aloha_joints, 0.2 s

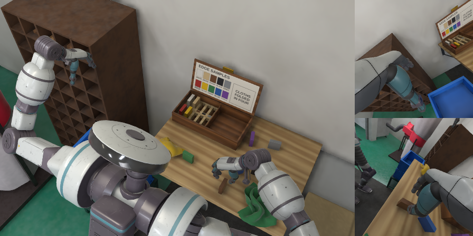R joints 66 66 -52 129 95 -66 -38, 482 -176 111, 0 0 -100, -1 100 0, 44, tips 21 25 154, 30 90 155, 6 90 155. L joints 22 66 47 116 76 -104 9, 481 610 391, 0 0 -100, -100 0 0, 119, tips 21 14 152, 30 -130 154, 6 -130 154. Torso joints 486. Base. Camera -326 -427 1524, 54 34 -77, 52 -85 -1
[0.383, 1.159, 0.818, 2.030, 1.328, -1.818, 0.150, 1.00, 0.021, 0.014, 0.152, 0.030, -0.130, 0.154, 0.006, -0.130, 0.154, 1.144, 1.145, -0.902, 2.243, 1.651, -1.156, -0.667, 0.37, 0.021, 0.025, 0.154, 0.030, 0.090, 0.155, 0.006, 0.090, 0.155, 0.486, 0.000, 0.000, 0.000]

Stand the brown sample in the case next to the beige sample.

[0.382, 1.158, 0.817, 2.030, 1.327, -1.817, 0.150, 1.00, 0.021, 0.014, 0.152, 0.030, -0.130, 0.154, 0.006, -0.130, 0.154, 1.150, 1.150, -0.928, 2.240, 1.647, -1.138, -0.675, 0.37, 0.021, 0.025, 0.154, 0.030, 0.090, 0.155, 0.006, 0.089, 0.155, 0.486, 0.000, 0.000, 0.000]
